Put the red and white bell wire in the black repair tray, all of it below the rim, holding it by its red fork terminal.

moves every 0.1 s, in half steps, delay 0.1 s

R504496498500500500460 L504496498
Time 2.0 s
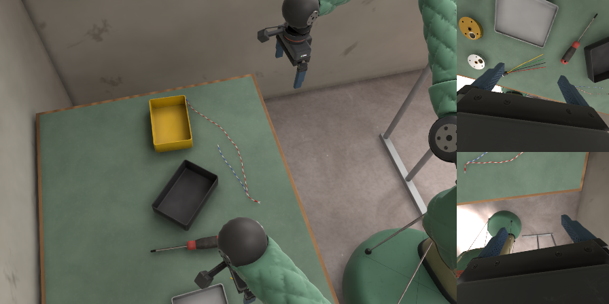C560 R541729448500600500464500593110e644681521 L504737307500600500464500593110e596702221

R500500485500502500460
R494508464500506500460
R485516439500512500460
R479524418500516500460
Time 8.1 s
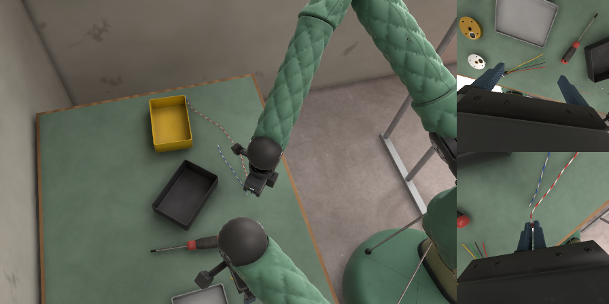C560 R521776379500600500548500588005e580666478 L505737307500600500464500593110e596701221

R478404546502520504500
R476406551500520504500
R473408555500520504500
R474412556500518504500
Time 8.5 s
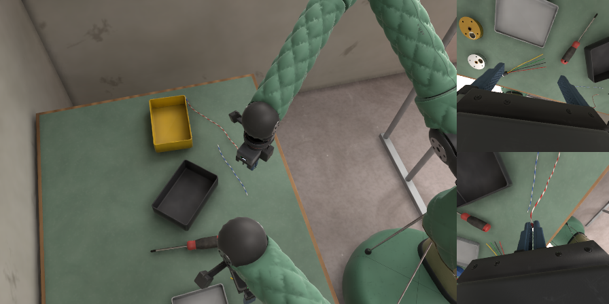C560 R515756389497600499561502580005e591663486 L504737307500600500464500593110e596701222

R474412556502518506500
R475414554502520506500
R477414549500520506500
R480414545500520506500
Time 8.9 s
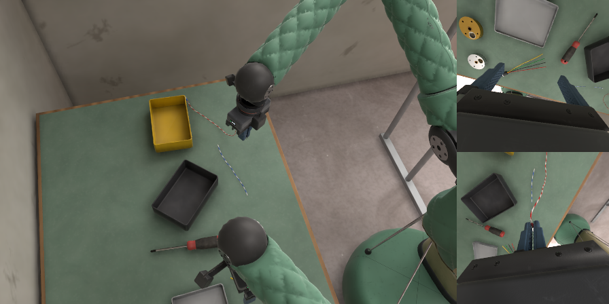C560 R509737401494600500571505570005e601662491 L504737307500600500464500593110e596701221

R484412544500520506500
R485414543500518506500
R487412542500518506500
R487414542500520504500
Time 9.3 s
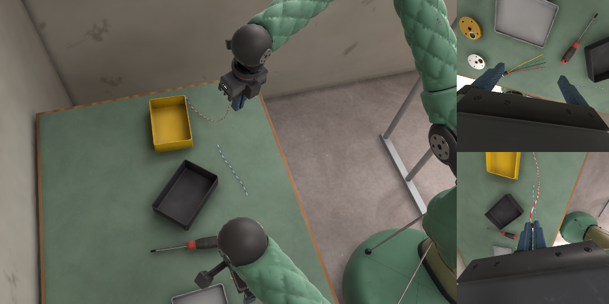C560 R504719412489599500581509559005e608659493 L504737307500600500464500593110e596701221

R487414542500520504500
R487420542500518506500
R488428538500518504500
R485434532500520504500
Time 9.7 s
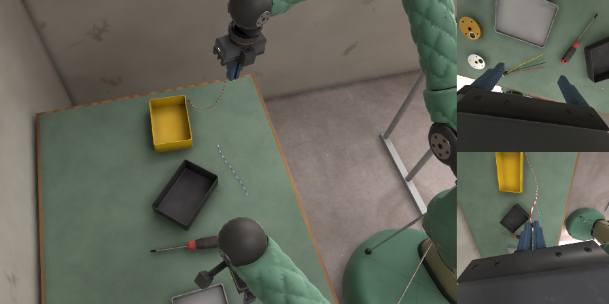C560 R501701421486599501588512546005e613655493 L504737307500600500464500593110e596701221

R482440525500520504500
R479448517500518504500
R478450514497520503500
R481450506497520503500
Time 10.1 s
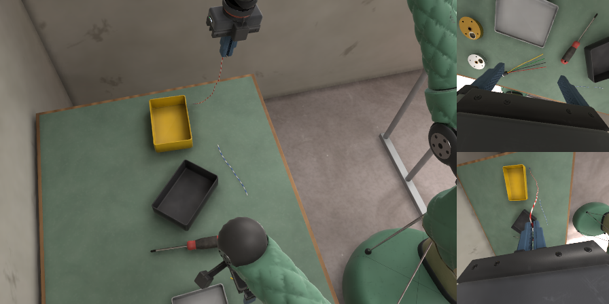C560 R496689427483599503593515533005e615651489 L504737307500600500464500593110e596701221

R481448497498518505500e468496476
R481440480498518505500e457500475
R477432466495520504500e447500466
R476426443495518504500e442490448
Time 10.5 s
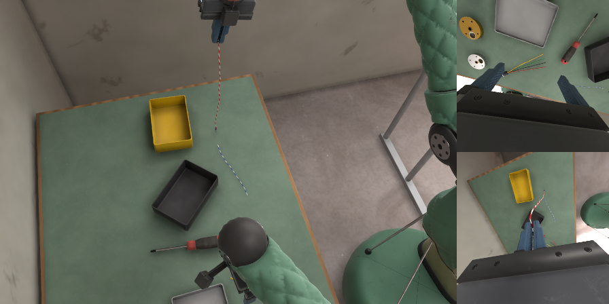C560 R491677427481598503597518519005e612648485 L505737307500600500464500593110e596701221

R476430426494518502500e438488439
R479446418494518502500e438490439
R481464417493518503500e438498444
R482482425492518501500e439506452
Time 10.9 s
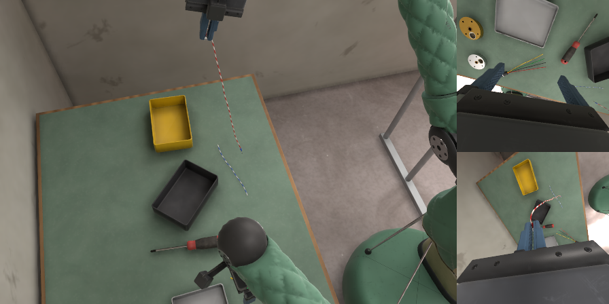C560 R485663412480598502598520504005e602645474 L504737307500600500464500593110e596701221

R481492434494518500500e445504451
R475496441494520500500e440512454
R471494447494518500500e441514453
R467496453494518500500e448506448
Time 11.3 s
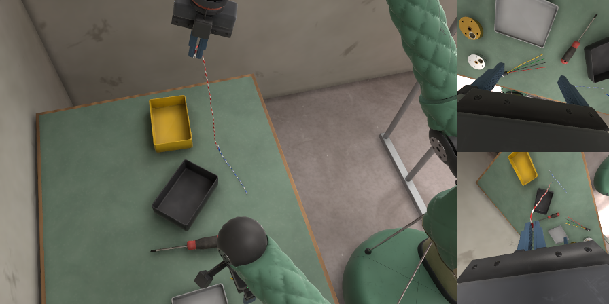C560 R480661397479598500597520489005e592646465 L504737307500600500464500593110e596701222

R468496459494518500500e455500445
R467496457494520502500e444514450
R466494456496520502500e440520445
R465496458496518500500
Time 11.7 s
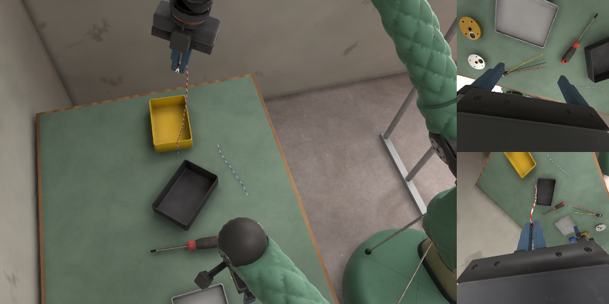C560 R472661388479598498595520474005e584646456 L505737307500600500464500593110e596701221

R470496460494516500500
R480496472496514502500
R488494488498512501500
R496494495
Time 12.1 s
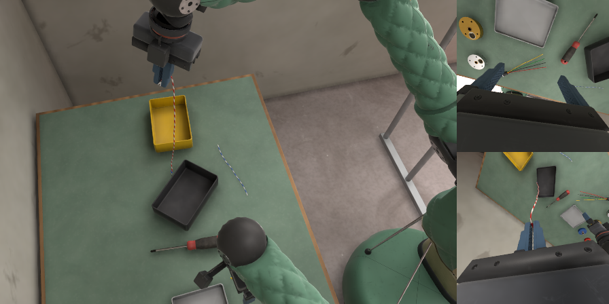C560 R465661380480598498591518462005e579647447 L504737307500600500464500593110e596701222

R502496499
hold
hold
hold
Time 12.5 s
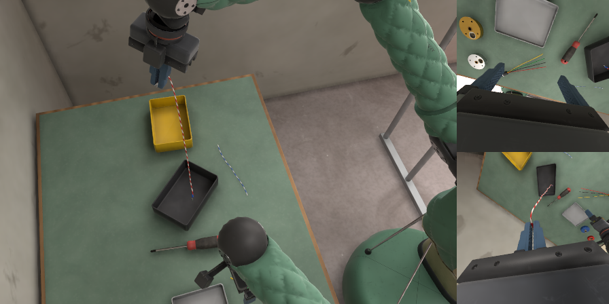C560 R464661379479598498589518459005e578647446 L505737307500600500464500593110e596701222

hold
R506496498
hold
hold
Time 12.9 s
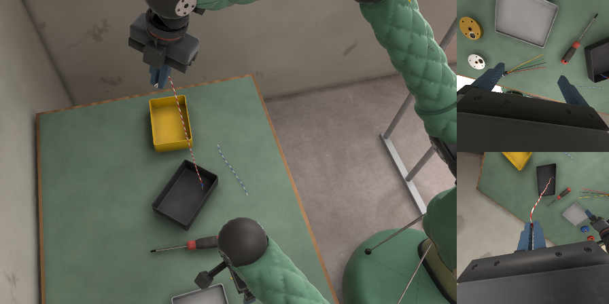C560 R464661379479598498589518459005e578647446 L504737307500600500464500593110e596701222

hold
hold
hold
hold
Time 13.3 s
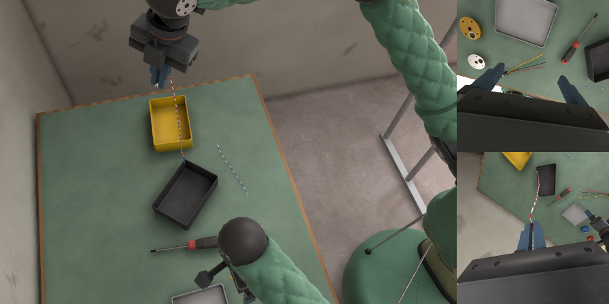C560 R464661379479598498589518459005e578647446 L504737307500600500464500593110e596701222

hold
hold
hold
hold
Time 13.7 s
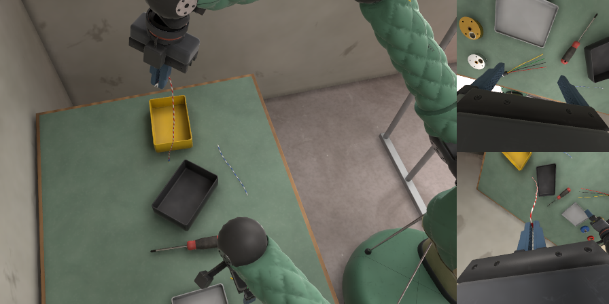C560 R464661379479598498589518459005e578647446 L504737307500600500464500593110e596701222

hold
hold
hold
hold
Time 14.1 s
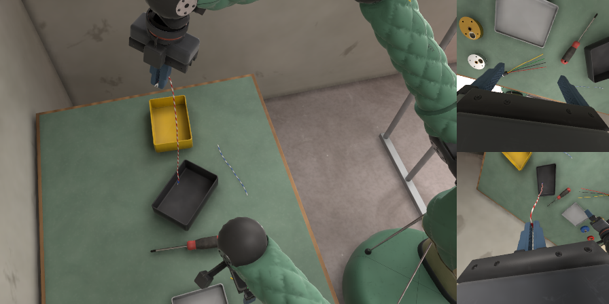C560 R464661379479598498589518459005e578647446 L504737307500600500464500593110e596701222

hold
hold
hold
hold
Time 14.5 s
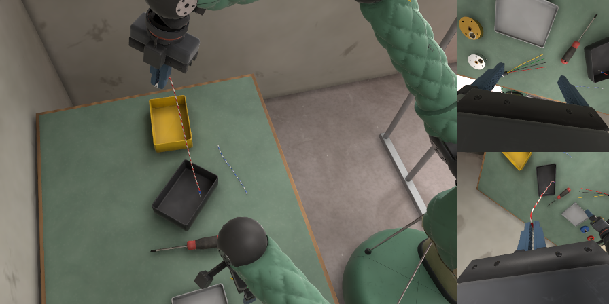C560 R464661379479598498589518459005e578647446 L504737307500600500464500593110e596701222

hold
hold
hold
hold
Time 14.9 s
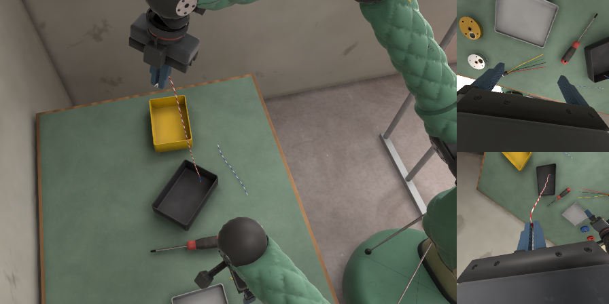C560 R464661379479598498589518459005e578647446 L504737307500600500464500593110e596701222

hold
hold
hold
hold
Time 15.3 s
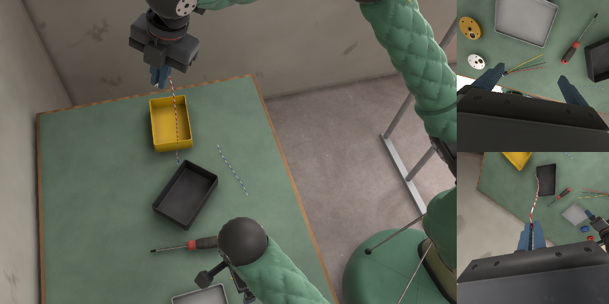C560 R464661379479598498589518459005e578647446 L504737307500600500464500593110e596701222

hold
hold
hold
hold
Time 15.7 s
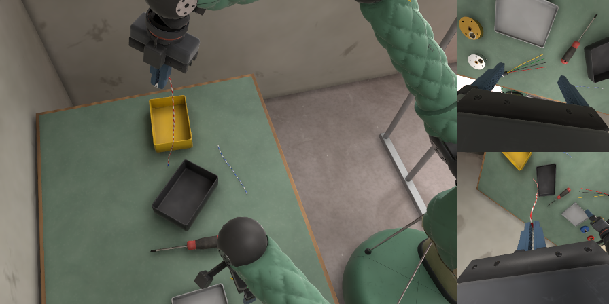C560 R464661379479598498589518459005e578647446 L504737307500600500464500593110e596701222

hold
hold
hold
hold
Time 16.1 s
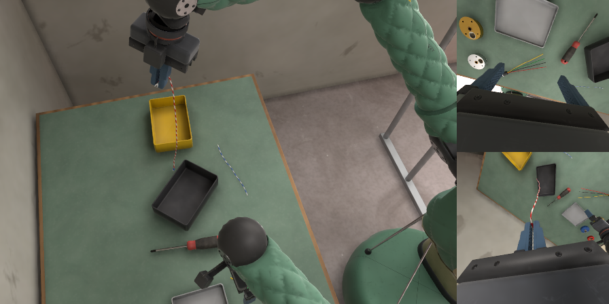C560 R464661379479598498589518459005e578647446 L504737307500600500464500593110e596701222

hold
hold
hold
hold
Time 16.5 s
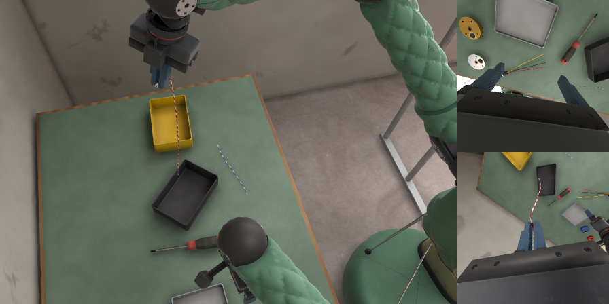C560 R464661379479598498589518459005e578647446 L504737307500600500464500593110e596701222

hold
hold
hold
hold
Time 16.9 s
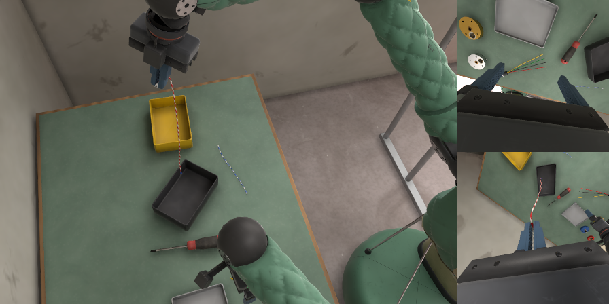C560 R464661379479598498589518459005e578647446 L504737307500600500464500593110e596701222

hold
hold
hold
hold
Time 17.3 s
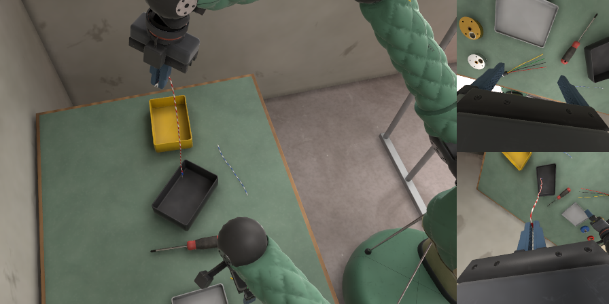C560 R464661379479598498589518459005e578647446 L504737307500600500464500593110e596701222

hold
hold
hold
hold
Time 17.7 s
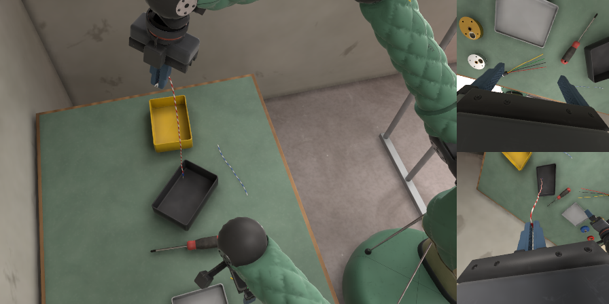C560 R464661379479598498589518459005e578647446 L504737307500600500464500593110e596701222

hold
hold
hold
hold
hold
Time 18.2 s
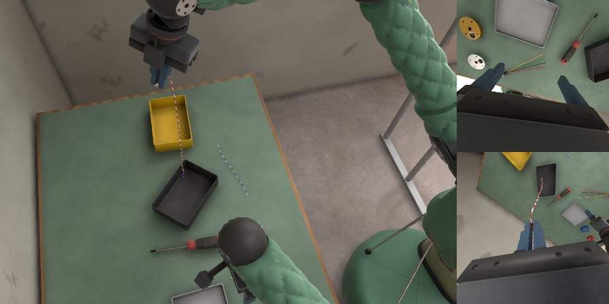C560 R464661379479598498589518459005e578647446 L504737307500600500464500593110e596701222

hold
hold
hold
hold
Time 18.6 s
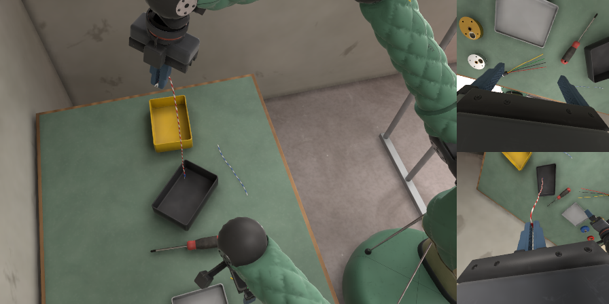C560 R464661379479598498589518459005e578647446 L504737307500600500464500593110e596701222

R518512506498506501500
R528528510496512500500
R529536512496512500500
R520538502497510499500
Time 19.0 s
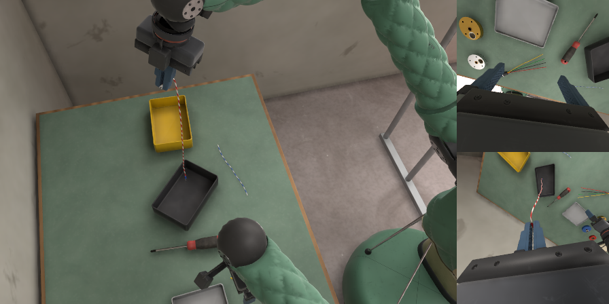C560 R467664381479598497587517455005e580647451 L504737307500600500464500593110e596701222

R504540490499506498500
R486542476499504498500
R470544465499504498500
R464544461499502498500e437534459
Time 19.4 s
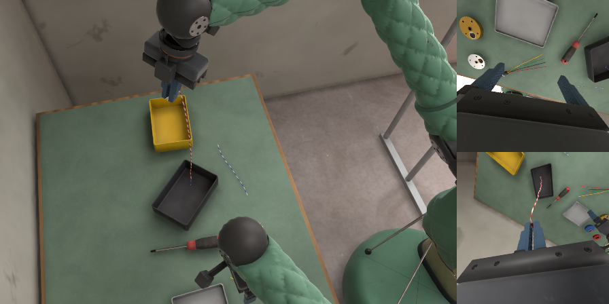C560 R467674379480598497585516450005e580649453 L505737307500600500464500593110e596701222

R464546461501498497500e431548464
R468550466501496497500e437544463 L504496500
R481556471500492496500
R498562479501490497500
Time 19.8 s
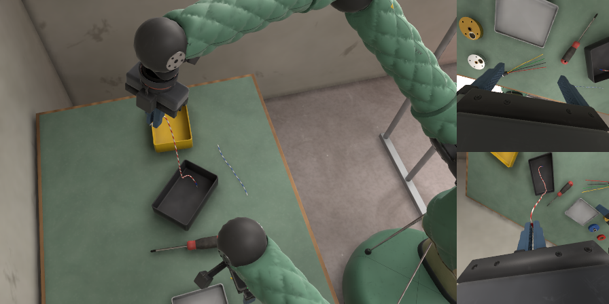C560 R459685371483598498586514451005e569655447 L504737307500600500464500593110e596701222

R512568493501488497500
R522570506503486497500 L504496498
R532574519502484495500
R539578527502482495500
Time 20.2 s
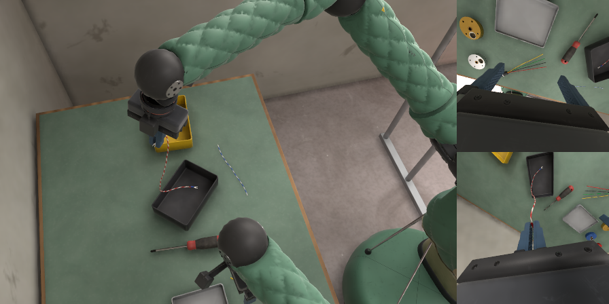C560 R460701369485599498590512459005e567660451 L505737307500600500464500593110e596701221

R542580534504480494500
R545580535504476494500
R544582532504474494500e491548545
R539584525505474496500e485550537
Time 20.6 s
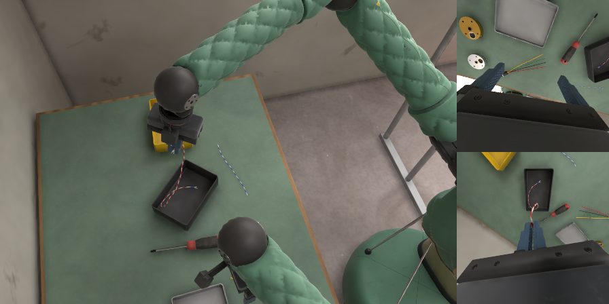C560 R468719376490599498596510474005e569666463 L504737307500600500464500593110e596701221

R529586512502472495500
R522590500502470495500
R513592490504470494500
R505590485502470495500
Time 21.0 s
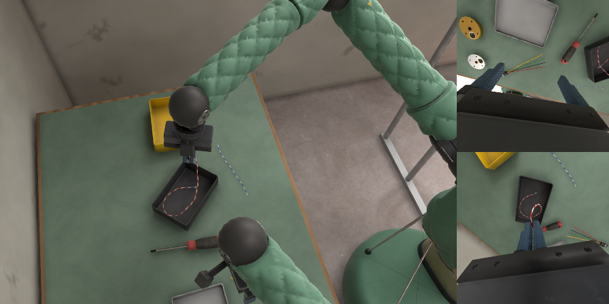C560 R474739380494600499600506495005e567675471 L505737307500600500464500593110e596701221

R496592480501466493500
R486590478502466495500 L504496498
R480590478501466497500
R475590482499466498500
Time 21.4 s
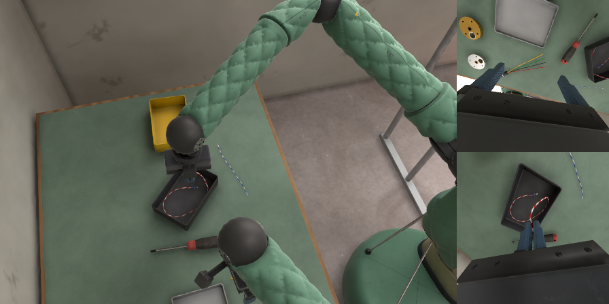C560 R473760376499600500598501520005e560682467 L504737307500600500464500593110e596701221

R470584491499464498500
R468578496500464500500
R471566499501468502500
R477552503501474502500
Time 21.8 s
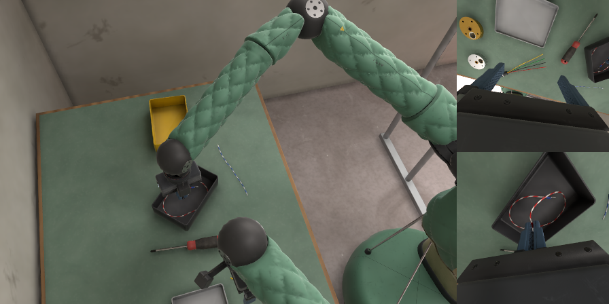C560 R466779373500600500589500546005e552691462 L504737307500600500464500593110e596701221

R484534504500482500500
R489520505498488501500
R496508502
R500500500501498502500
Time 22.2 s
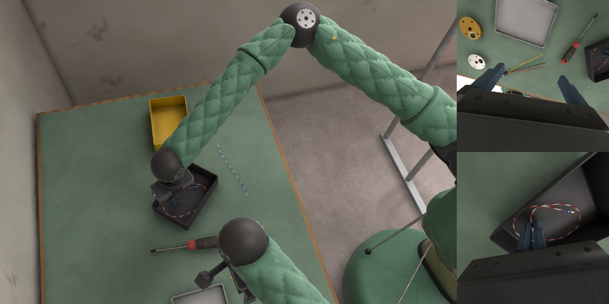C560 R462789374500600500581500559005e549696460 L505737307500600500464500593110e596701221

hold
hold
hold
hold
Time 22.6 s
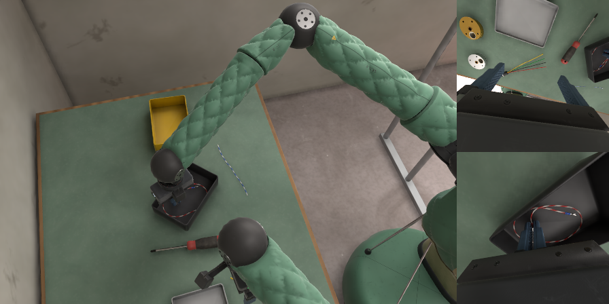C560 R461789374500600500580500559005e549696460 L505737307500600500464500593110e596701221

hold
hold
hold
hold
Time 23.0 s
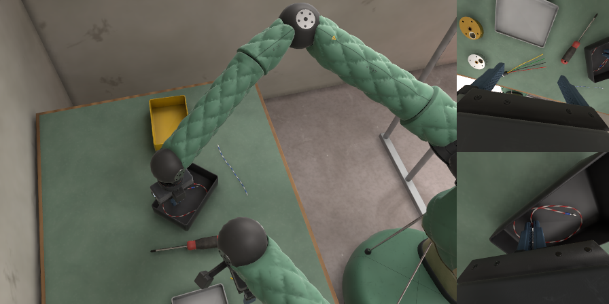C560 R461789374500600500580500559005e549696460 L505737307500600500464500593110e596701221

R503496501500500500512
hold
R502496499
hold
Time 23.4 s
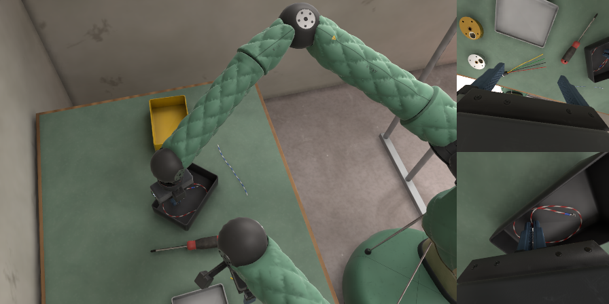C560 R461789375500600500580500559006e549696460 L505737307500600500464500593110e596701221

hold
hold
R502486499
R503468501
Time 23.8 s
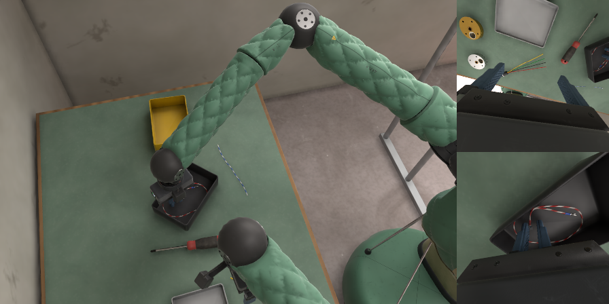C560 R461789374500600500580500559017e549696460 L505737307500600500464500593110e596701221

R504442500
R507412501
R512394504500500500540
R518392506500500500540e511478500
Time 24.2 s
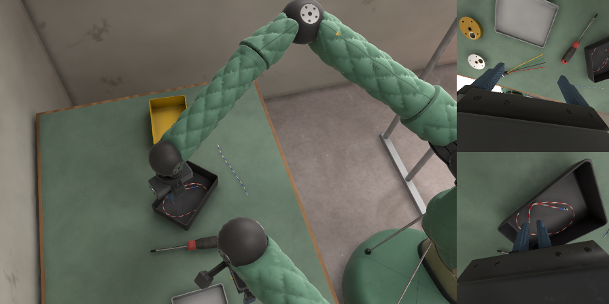C560 R462778375500600500580500559017e551691461 L504737307500600500464500593110e596701221

R522398510502500499540e512480504
R525410513502500499520e513482505
R527426513e512484504
R526446511
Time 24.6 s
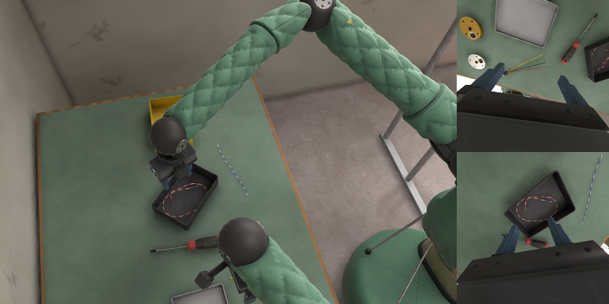C560 R466757377500600500580500559060e557685465 L505737307500600500464500593110e596701221

R518468506
R510484502
hold
hold
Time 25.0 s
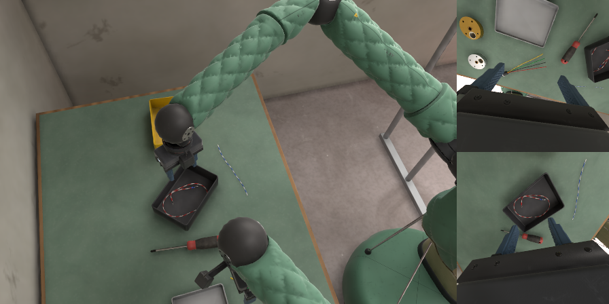C560 R469749379500600500580500560060e560682467 L505737307500600500464500593110e596701221

hold
hold
hold
hold
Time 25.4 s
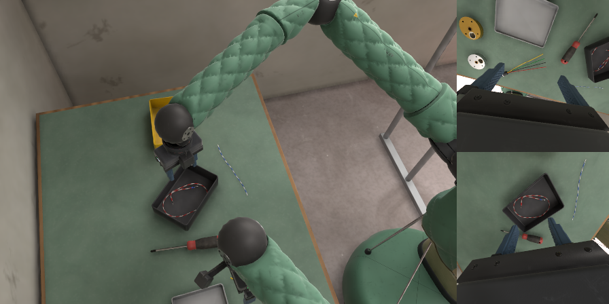C560 R469749379500600500580500559060e560682467 L504737307500600500464500593110e596701221

hold
hold
hold
hold
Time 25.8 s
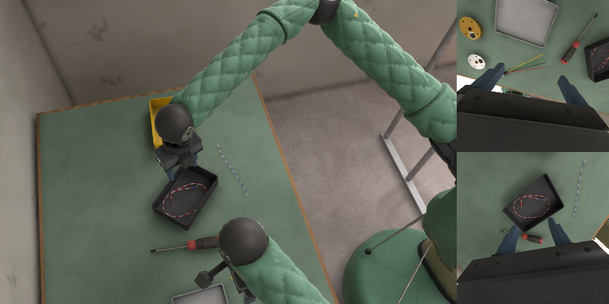C560 R469749379500600500580500559060e560682467 L505737307500600500464500593110e596701221

done
